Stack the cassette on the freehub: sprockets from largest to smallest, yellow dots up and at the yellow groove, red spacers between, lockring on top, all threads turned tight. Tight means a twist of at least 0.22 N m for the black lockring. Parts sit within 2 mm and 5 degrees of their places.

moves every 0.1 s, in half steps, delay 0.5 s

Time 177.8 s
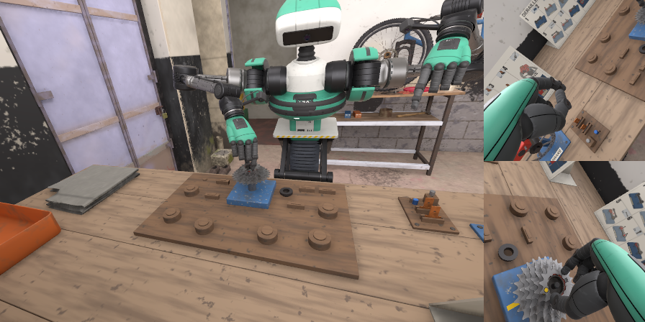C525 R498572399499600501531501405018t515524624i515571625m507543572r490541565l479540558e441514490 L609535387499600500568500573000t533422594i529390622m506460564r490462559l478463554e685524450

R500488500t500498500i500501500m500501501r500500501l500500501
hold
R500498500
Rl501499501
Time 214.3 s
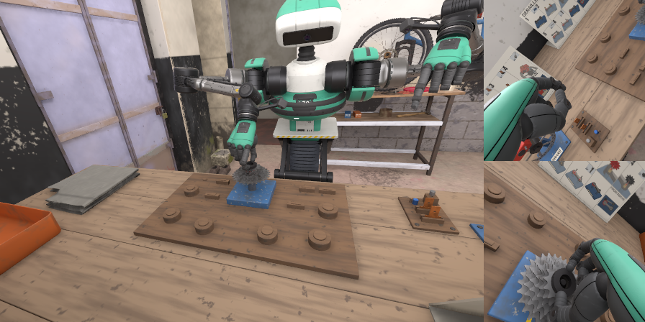C525 R498577399501600500446501416020t516523607i517570607m506545563r490543556l479541551e447514473 L609535387499600500568500573000t533422594i529390622m506460564r490462559l478463554e685524450

R503500502503618499500t501506498i501495499e586442455
R502502501500618500500t500499500i500499500l500499500e569466466
R502500501500590500500i499501500l500499500e547486475
R502498501500544500500t499498500i499502500
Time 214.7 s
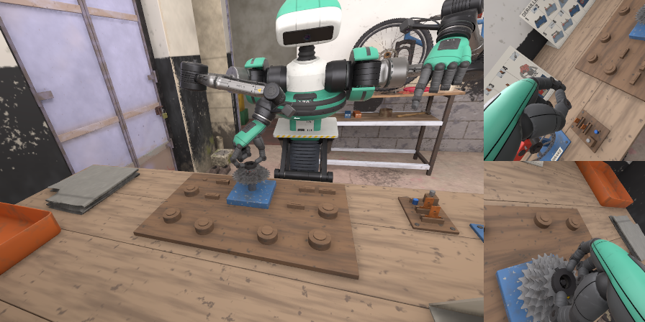C525 R498577399501600499401501483020t516523607i517570607m506545563r490543556l479541551e462508457 L609535387500600501568500573000t533422594i529390622m506460564r490462559l478463554e685524450

R500496500501484498500t499497500i499502500
R499496502501428498500t500496500i500503500e487476520
R499494502500394500500t499495501i499505500m500499505r500499502l501498502
R499494502500384500500t500496500m500498507r500498506l501499505
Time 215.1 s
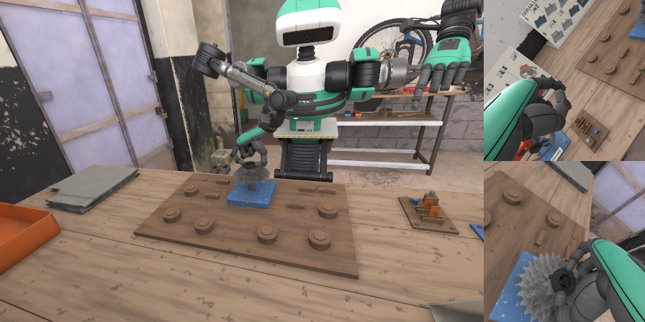C525 R498577400500600500420500560020t517522607i517570607m506545563r490543556l478541551e476500449 L609535387500600500568500573000t533422594i529390622m506460564r490462559l478463554e685524450

R497496501500382500500t500498500m500498508r500499505
R497498501498382499500i500501500m500500506r500499503l500500503
R498498499498384499500m500501504r500500502l500500502e432494573
R498498499500384500500r500500502
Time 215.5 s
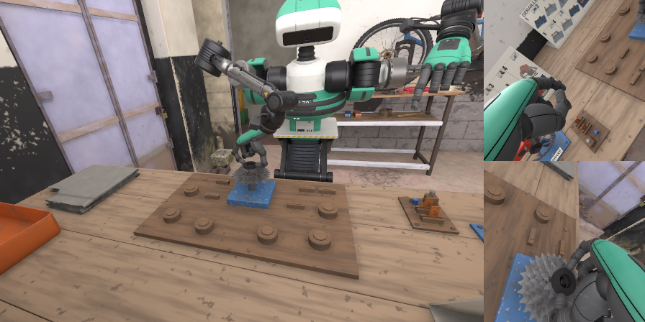C525 R498576400501600500409501542026t516518607i516574607m506545563r490543556l478541551e474496453 L609535387499600501568500573000t533422594i529390622m506460564r490462559l478463554e685524450

R498498499500384500500r500500502l500500502e418536588
R498500499498384499500m500500501r500500502
R498500496498388499500r500500502l500500502
R498498496498392499500r500500502
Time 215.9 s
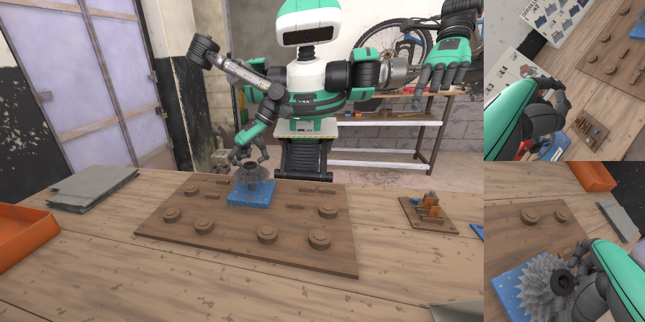C525 R498576400501600501408501462029t516516607i516577607m506543572r490541561l478540556e462494465 L609535387499600501568500573000t533422594i529390622m506460564r490462559l478463554e685524450

R499498497499400497500l501500501
R501498498499408497500r500499501
R500498496498414499500
R499500497498414499500e487554499
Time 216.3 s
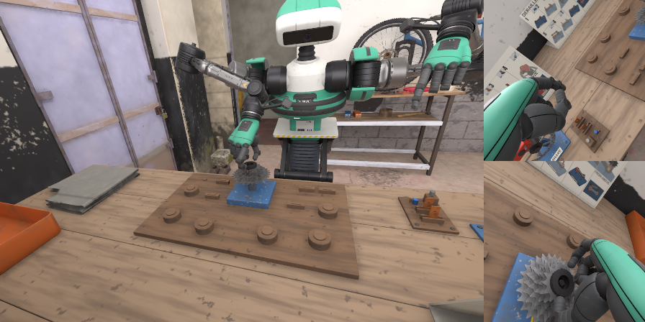C525 R498575399500600501465501406030t516516607i516577607m506544574r490541564l478540558e447501482 L609535387499600501568500573000t533422594i529390622m506460564r490462559l478463554e685524450

R501500498501414498500e488570485 Le499500502
R499502502501410498500e496570473
R499500502501400498500
R502500501500388500500
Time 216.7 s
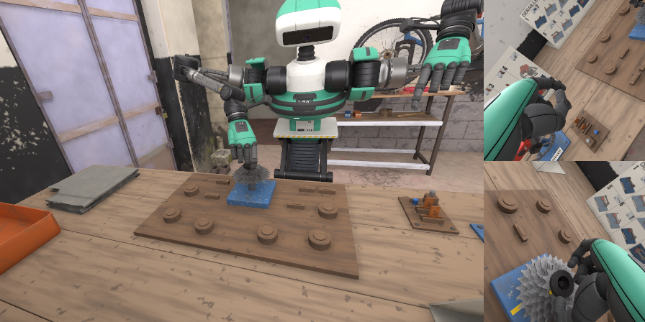C525 R498575399499600501533501405030t516516607i516577607m506544574r490540566l479540559e442508490 L609535387499600500568500573000t533422594i529390622m506460564r490462559l478463554e685524450

R504502500498382499500
R502504501498382499500
R499504502500382500500e554508408
R501504503502382501500t500502499i500498500
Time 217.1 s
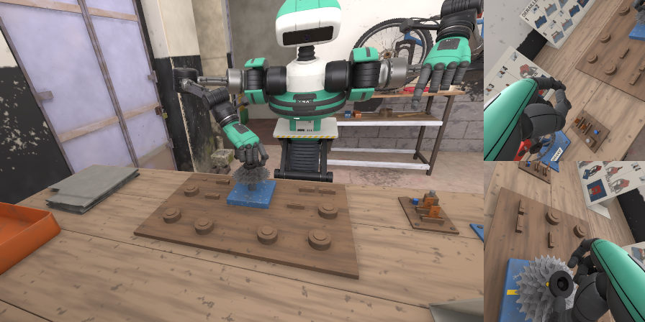C525 R498575399499600500581501442030t516516607i516577607m506544574r490540566l479540559e442520484 L609535387500600500568500573000t533422594i529390622m506460564r490462559l478463554e685524450

R502504501501382503500t501508499i501492500e568496415
R500506500499386502500t501512499i501488500
R498502499501422503500t501509500i501495500
R500502500501466503500t500500499i500501499m500500499r500500499
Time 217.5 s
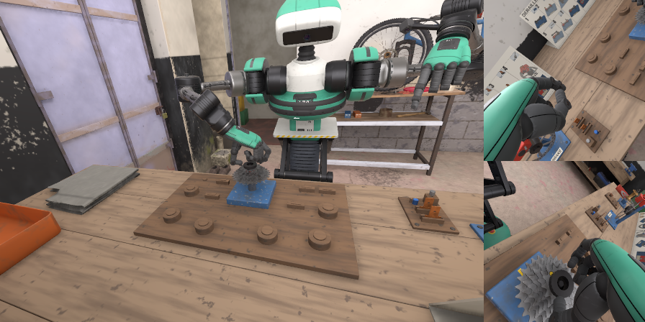C525 R498576399500600499598500518030t516516607i516577607m506544574r490540566l479540559e450524467 L609535387500600500568500573000t533422594i529390622m506460564r490462559l478463554e685524450

Rt499501499i500500498m500500497r500501498l500500498
Rt499504499i500496499r500500497
Rm500500497r500500497l500500497
Rt500506499i501495499m500500497r500500497
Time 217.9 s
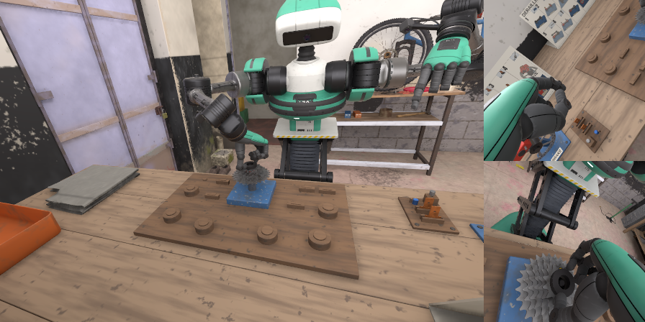C525 R498577399502600500553499585019t517522607i517570608m506544574r490540566l479540559e461524454 L609535387500600500568500573000t533422594i529390622m506460564r490462559l478463554e685524450

R500502500499506502500t500507498m500500497l500500498
R500502500499542502500i501494498m500500497r500501498l500501498e477496521
R500500500501584503500t500508498
R500500500502612501500i500493498m500500498r500501498l500501498e438498572
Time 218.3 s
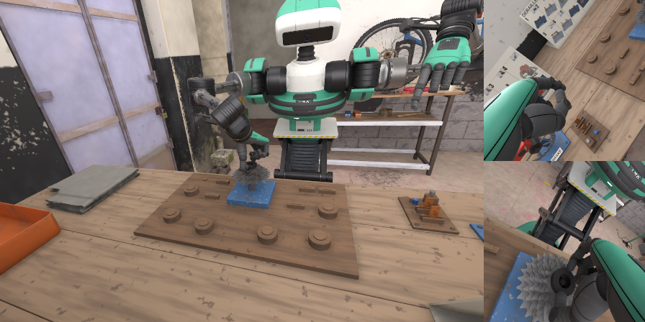C525 R498577399501600500550500587020t517522606i517570607m506544571r490540564l479540557e462524453 L609535387500600500568500573000t533422594i529390622m506460564r490462559l478463554e685524450

R500500500500618500500t501509497i501492497
R500500500500618500500
R500498500500618500500t501511497i502490497m500501498r499501498l500500499e445492593
R500498500500618500500
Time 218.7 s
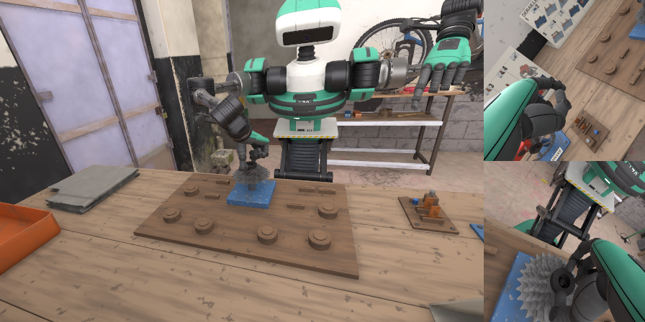C525 R498577399500600499565500576019t517522606i517570607m506544568r490541561l478540555e458524457 L609535387499600501568500573000t533422594i529390622m506460564r490462559l478463554e685524450

R500498500498618499500t501513496i501489496l500501499
R500498500498610499500e478476569
R500498500498598499500m500500499r500501498l500501499
R501498498500592500500
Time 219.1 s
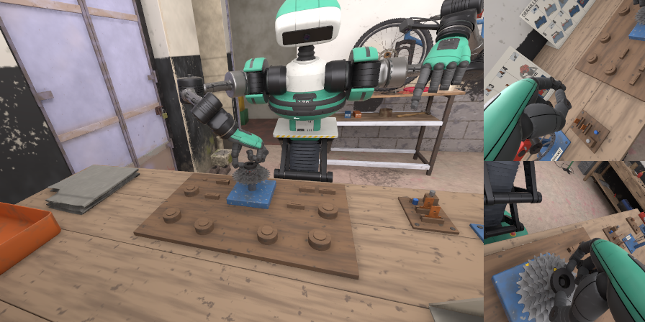C525 R498577399499600500600501505019t517522607i517570607m506544566r490541559l478541553e446524474 L609535387500600500568500573000t533422594i529390622m506460564r490462559l478463554e686524450

R501498498499592502500
R500498500499592502500
R498500499499596502500e506500480
R498500499499604502500
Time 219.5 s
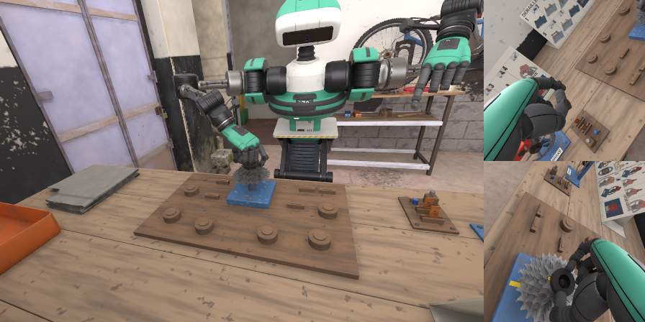C525 R498576399500600501574501433020t516522607i517570608m506545564r490542557l478542552e441519488 L609535387500600500568500573000t533422594i529390622m506460564r490462559l478463554e685524450

R499500502499612502500
R499500502501616503500e540474412
R500500500501618503500
R502500501501620503500e567472395
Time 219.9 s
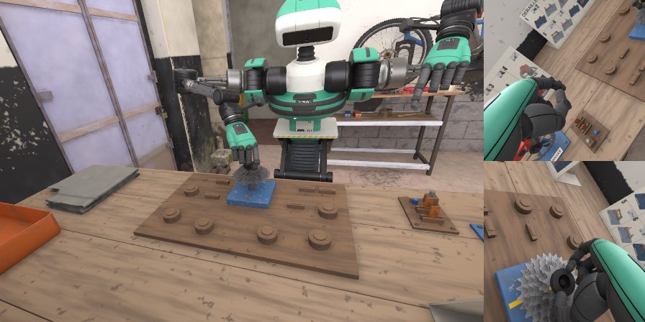C525 R497576399500600501520501402020t516523607i517570608m506545564r490543556l478542551e441517489 L609535387500600500568500573000t533422594i529390622m506460564r490462559l478463554e685524450

R502500501501620503500
R502500501503618502500e576476414
R504502500503618502500e581452428
R504502500501618503500t502512496m500500499e589434443 Le501500503
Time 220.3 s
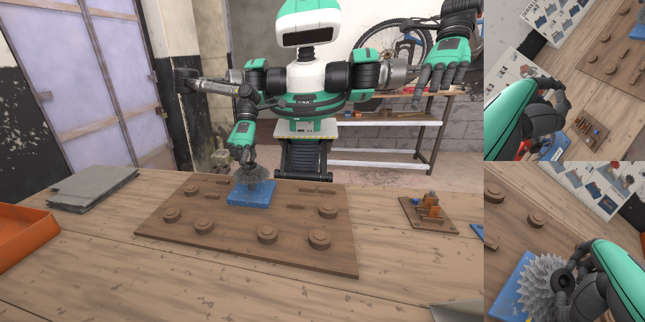C525 R497576399501600501446501416020t517522607i517570608m506545564r490543556l478542551e447514473 L609535387500600500568500573000t533422594i529390622m506460564r490462559l478463554e685524450

R503502499501618503500t501506498i501494498e587442453
R500502500502618501500t499500500i500499500m500500501e575458465
R501502498502590501500t499499500i500501500m500500501
R500500500500544500500t499498500i500502500
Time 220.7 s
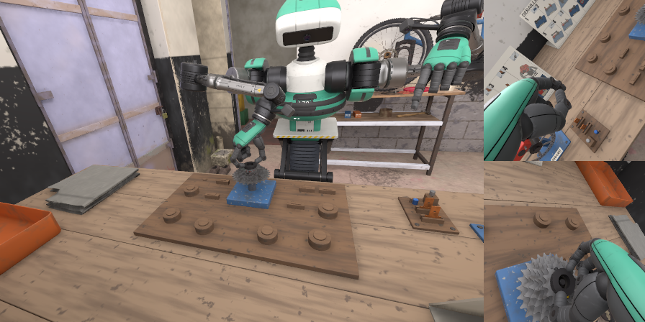C525 R498576400502600501401502483020t516523607i517570608m506545564r490543556l478542551e461509457 L609535387500600500568500573000t533422594i529390622m506460564r490462559l478463554e685524450

R500498500500484500500t500497500i500502500e502490504
R498494499500430500500t499496500i499503500
R500494500500394500500t499495501i499506500m500499504r500500503l500499501
R499492502500384500500i499505500m500500506r500499504l501497503
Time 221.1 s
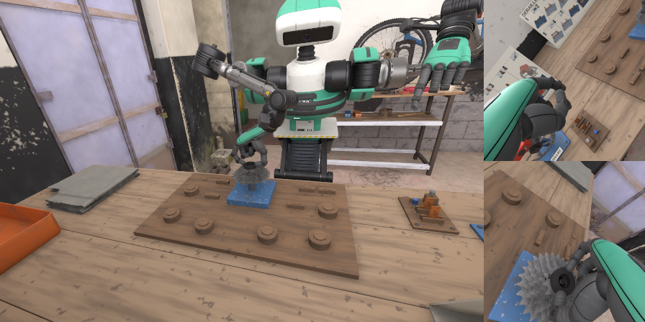C525 R498577400501600500420501560020t517523607i517571607m506545564r490543556l478542551e475500449 L609535387500600500568500573000t533422594i529390622m506460564r490462559l478463554e686524450

R496494502499382502500t500498500m500500506r500498507l501497505
R496496500497384501500m500500506l501499505
R496498500498384499500m500499504r500500503l500500504e434492574
R498498499500384500500m500499503r500500502
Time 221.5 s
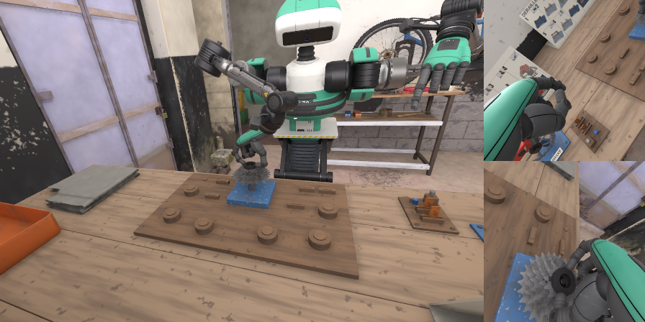C525 R498576399501600500409501542025t516519607i516574607m506545564r490543556l478542551e473497453 L609535387500600501568500573000t533422594i529390622m506460564r490462559l478463554e685524450

R498498499500382500500r500500502l500500502e420536589
R499500497500384500500
R498500496498388499500r500499501l501500501
R498498496498394499500r500499501
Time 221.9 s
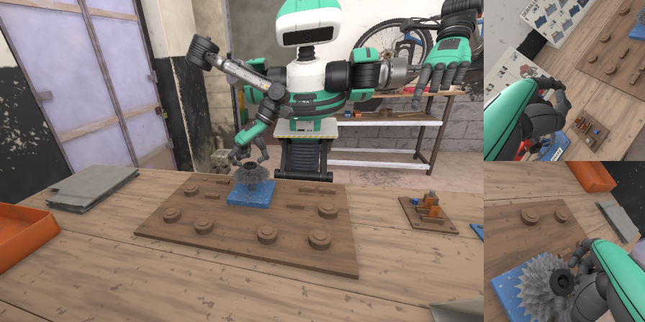C525 R498576399500600500408501462030t516516607i516578607m506544572r490541563l478539557e461494465 L609535387499600501568500573000t533422594i529390622m506460564r490462559l478463554e685524450

R498500499501400498500
R499500497501408498500
R500498496499414497500
R499500497499416497500e486554500
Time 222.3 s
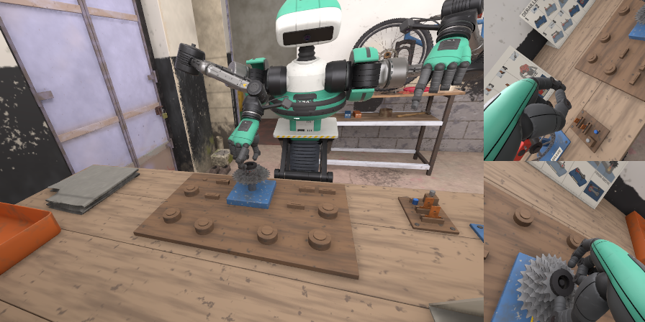C525 R498575399499600501465501406029t516516607i516578607m506543574r490541565l478539559e447502482 L609535387499600501568500573000t533422594i529390622m506460564r490462559l478463554e685524450

R498500499499412497500e489568488 Le499498502
R499502502501408498500e496570473
R502500501498400499500
R502502501500390500500
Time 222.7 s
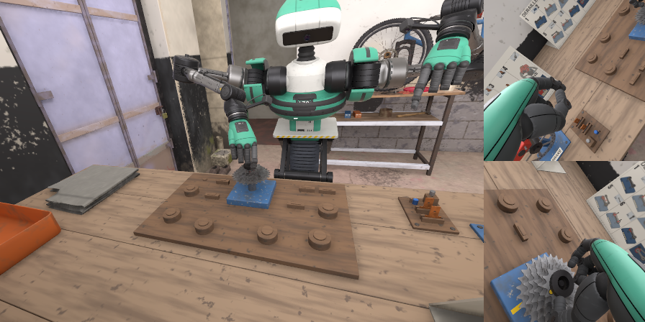C525 R498575399499600501533501405029t516516607i516578607m506543574r490540566l479539559e442508489 L609535387499600500568500573000t533422594i529390622m506460564r490462559l478463554e685524450

R503500499500384500500
R502502501500382500500e546514406
R502504501500380500500
R501504503500380500500t500502500i500498500e562500409
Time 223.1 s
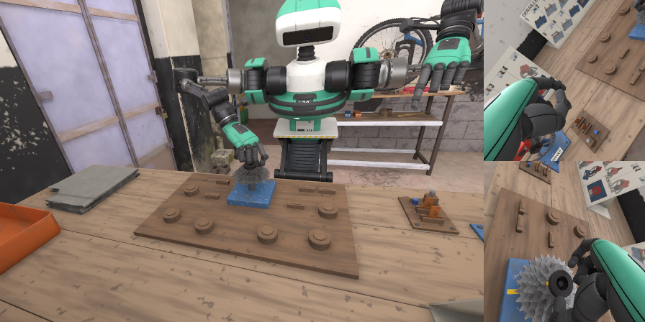C525 R498575399499600501581501442029t516516607i516578607m506543574r490540566l479539559e442521484 L609535387500600500568500573000t533422594i529390622m506460564r490462559l478463554e686524450

R499506502500382500500t501508499i501492500
R498504499501388503500t502512499i502488500
R500504500501424503500t502508500i501494500e546494454
R500502500500466504500t500500499i500501499m500500499r500500499
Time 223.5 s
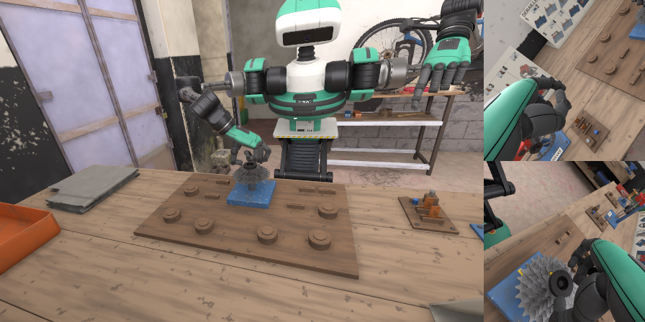C525 R498576399500600499596500528029t516516607i516578607m506543574r490540566l479539559e450524467 L609535387500600500568500573000t533422594i529390622m506460564r490462559l478463554e685524450

Rt498502499i500500499m500500498r500501498l500500498
Rt498504498i500497498m500500497r500500497
Rt499505499i500496499m500500497r500500497l500500497
Rt500506499i501495499m500500497r500500497
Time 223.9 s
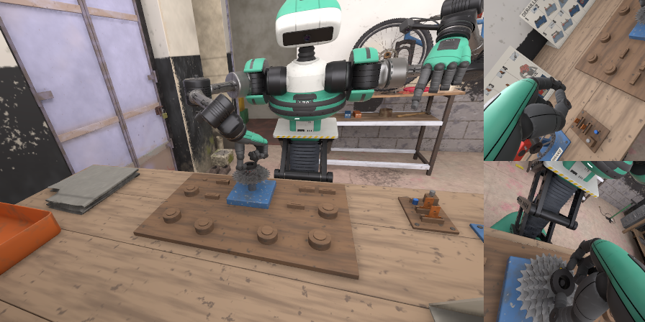C525 R498577399502600500556499583019t518522607i517570608m506543574r490540566l479539559e461525454 L609535387500600500568500573000t533422594i529390622m506460564r490462559l478463554e685524450

R502500501500504500500t500507499i501494499m500500497l500501498
R502500501500526500500r500501498l500501498
R500500500500552500500t500508498i501493498
R500500500501570503500t501509497m500501499
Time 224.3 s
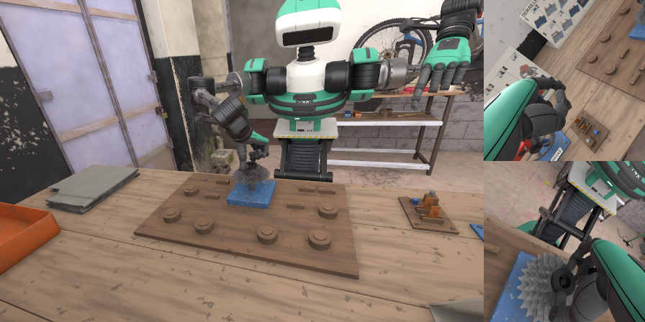C525 R498577399501600499550500586019t517523606i517571607m506543571r490540564l479539558e462524453 L609535387500600500568500573000t533422594i529390622m506460564r490462559l478463554e685524450

R500500500502576501500t501510497i501492497r500501499e458500547
R500500500500576500500
R500500500500574500500
R500500500500574500500t501512496i501490496m500500499r500500499l501500499e461496558
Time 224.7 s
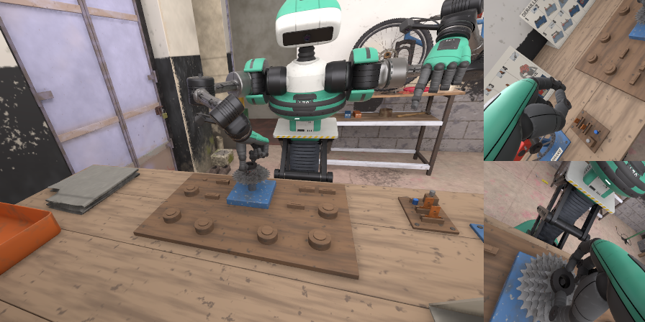C525 R498577399501600499560500580019t517523607i517570607m506543568r490541561l478540555e459524456 L609535387499600501568500573000t533422594i529390622m506460564r490462559l478463554e685524450

R500500500500574500500
R500500500500574500500
R500500500500574500500t501514496i502489496m500500498r500501498l500501499
R500500500500574500500e475488558
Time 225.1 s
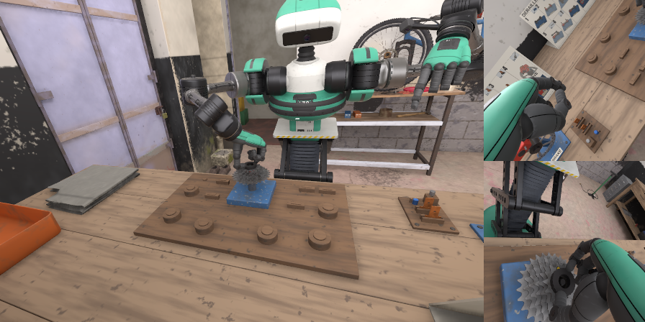C525 R498577399499600500594501534019t517523607i517570607m506544567r490542560l478540554e451525465 L609535387499600500568500573000t533422594i529390622m506460564r490462559l478463554e685524450

R500500500498574499500t502515495i502488495l500501499
R500500500500574500500
R500500500500574500500t502516494i502486494m500501499r499500499l500500499
R500500500500574500500e492478535
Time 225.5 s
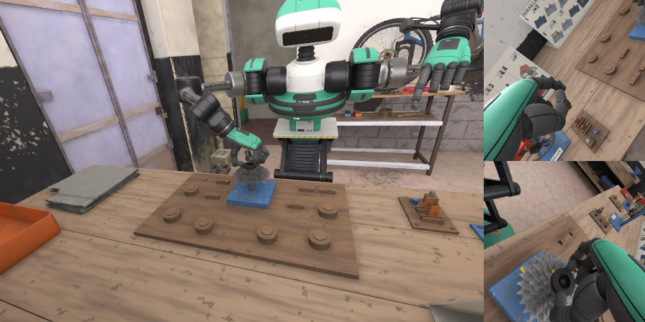C525 R498577399499600500599501489019t517523607i517570607m506544566r490542559l479541554e444524477 L609535387499600501568500573000t533422594i529390622m506460564r490462559l478463554e685524450

R500500500500574500500
R498500499500574500500
R498500499500574500500
R498500499500576500500
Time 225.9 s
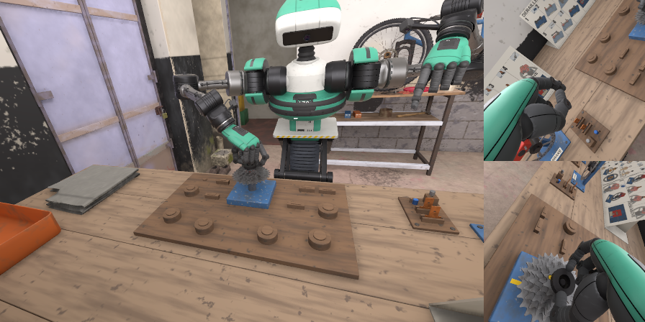C525 R498577399499600500581501441019t516523607i517570607m506544565r490543557l478542552e441521487 L609535387500600500568500573000t533422594i529390622m506460564r490462559l478463554e685524450

R498500499502576501500
R498500499501576503500t504517494m500500499r500501499l500500499
R498500499501576503500e518480452
R497500501502576501500
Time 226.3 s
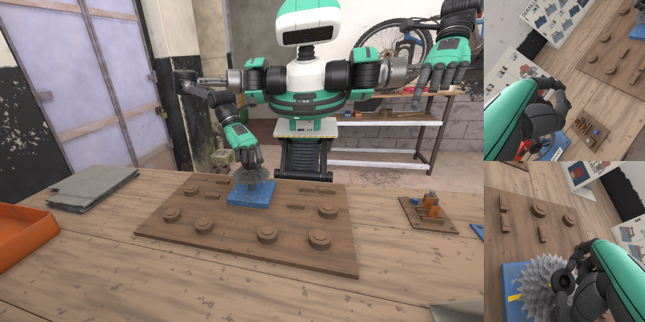C525 R498577399500600500542500409020t516523607i517570607m506545564r489542557l478542552e440518491 L609535387500600500568500573000t533422594i529390622m506460564r490462559l478463554e686524451

R497500501502576501500
R497500501502576501500
R497500501501574503500e539484432
R497500501501560503500
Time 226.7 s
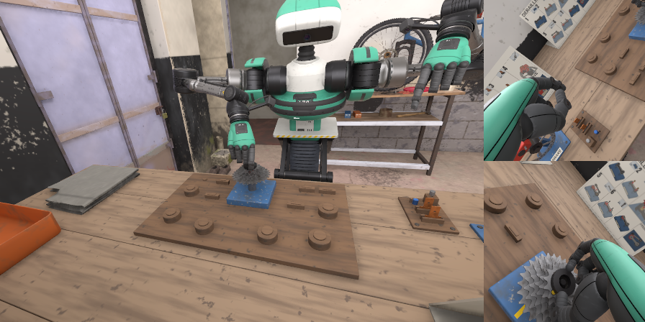C525 R498577399500600500485500401020t515523607i517570607m506545563r490543556l478542551e442516485 L609535387500600500568500573000t533422594i529390622m506460564r490462559l478463554e686524451

R498500499502542501500
R498500499502530501500
R499500502500524500500
R499500502500524500500
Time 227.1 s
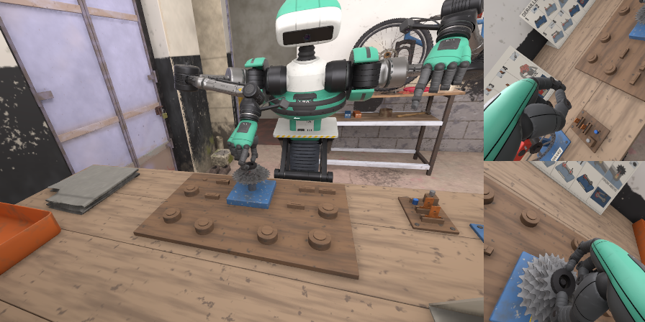C525 R498577399501600500443501418020t516523607i517570607m506545563r490543556l478542551e447513474 L609535387500600500568500573000t533422594i529390622m506460564r490462559l478463554e686524451

R500500500500526500500
R500500500502526501500
R500500500502526501500
R499500502500524500500e516494482
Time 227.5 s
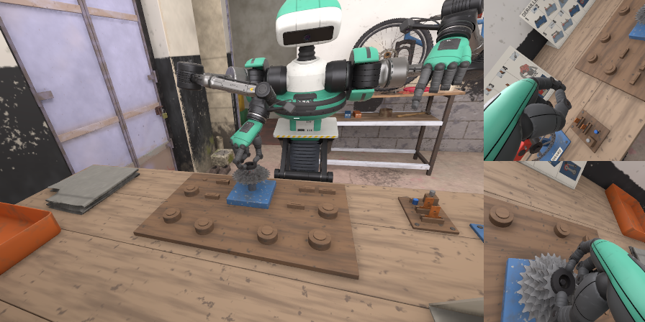C525 R498577400500600500421500438020t516523607i517570608m506545563r490543556l478542551e451512468 L609535387500600500568500573000t533422594i529390622m506460564r490462559l478463554e686524451

R499500502500526500500t505517493
R499500502500526500500
R500500500500528500500
R500500500500542500500e528484475
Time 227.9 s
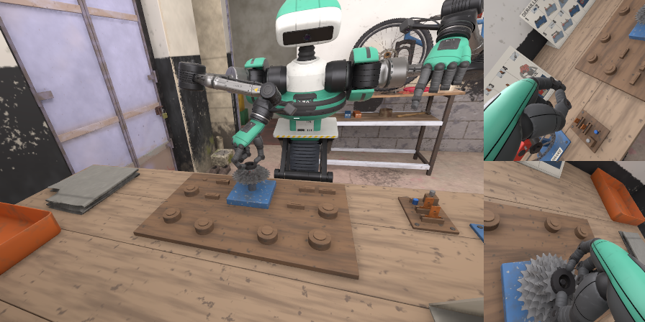C525 R498577400500600500413500451020t516523607i517570607m506545563r490543556l478542551e454512464 L609535387500600500568500573000t533422594i529390622m506460564r490462559l478463554e686524451

R500500500500558500500e542462468
R500500500500554500500e542462475
R500500500500540500500e531476482
R500500500501530498500e522482488
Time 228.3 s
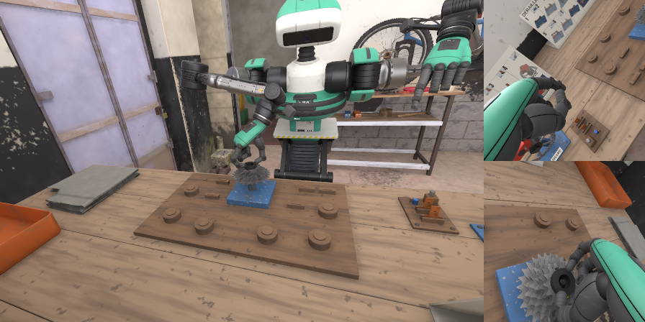C525 R498577400500600500406500467020t516523607i518570607m506545563r490543556l478542551e457512460 L609535387499600500568500573000t533422594i529390622m506460564r490462559l478463554e685524450

R500500500501526498500e521484490
R502500501500526500500e522486488
R502500501500526500500e518490490
R500500500500526500500
